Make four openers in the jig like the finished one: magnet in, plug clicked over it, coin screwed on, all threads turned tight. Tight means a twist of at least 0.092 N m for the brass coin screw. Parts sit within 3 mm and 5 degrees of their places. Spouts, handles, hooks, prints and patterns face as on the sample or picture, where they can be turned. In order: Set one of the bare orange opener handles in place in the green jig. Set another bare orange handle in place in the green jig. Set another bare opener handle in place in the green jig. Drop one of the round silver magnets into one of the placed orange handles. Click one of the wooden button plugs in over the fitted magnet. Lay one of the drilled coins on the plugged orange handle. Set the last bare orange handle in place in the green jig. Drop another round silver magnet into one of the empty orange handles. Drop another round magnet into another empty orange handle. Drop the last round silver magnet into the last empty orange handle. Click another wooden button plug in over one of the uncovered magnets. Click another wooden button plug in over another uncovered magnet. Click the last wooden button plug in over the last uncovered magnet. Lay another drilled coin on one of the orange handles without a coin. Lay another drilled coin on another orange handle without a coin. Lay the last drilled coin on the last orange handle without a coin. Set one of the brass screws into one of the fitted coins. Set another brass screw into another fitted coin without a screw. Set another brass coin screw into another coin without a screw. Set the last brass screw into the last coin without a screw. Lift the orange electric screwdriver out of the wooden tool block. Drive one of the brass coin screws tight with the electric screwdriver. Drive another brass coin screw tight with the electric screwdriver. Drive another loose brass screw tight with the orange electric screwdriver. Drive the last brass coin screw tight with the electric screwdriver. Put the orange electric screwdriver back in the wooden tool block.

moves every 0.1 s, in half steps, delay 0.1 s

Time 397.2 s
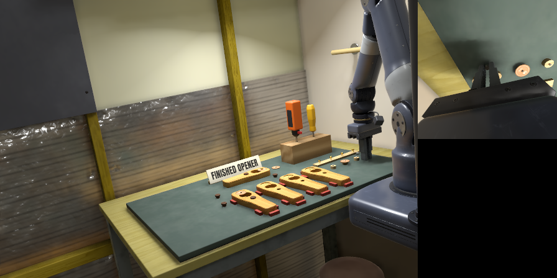C511 R624599570500600501411501454011e624469524

R501476498
R497452497
R490434491
R471444478
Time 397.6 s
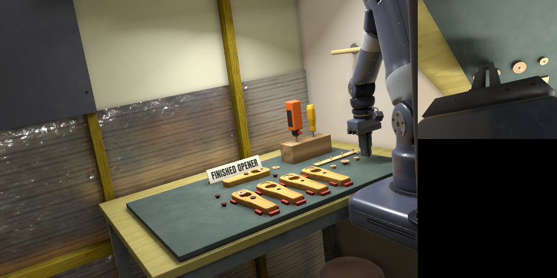C511 R623593570500600501411501454011e624467519

R448464463
R431482450
R422494444
R417500440
